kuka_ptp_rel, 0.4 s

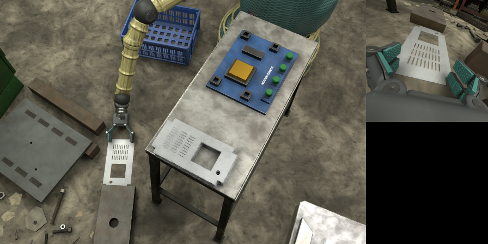R joints 86 13 18 59 103 -43 23, 1000 -118 24, 65 67 -35, 72 -70 0, 107. Torso joints 20. Base. Camera 1239 675 1721, -29 -34 -89, -73 68 -2

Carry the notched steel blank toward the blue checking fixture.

PTP_REL {A1 -0.25, A2 -0.30, A3 0.07, A4 -0.70, A5 -0.20, A6 0.21, A7 0.50}
GRIP(105.0)
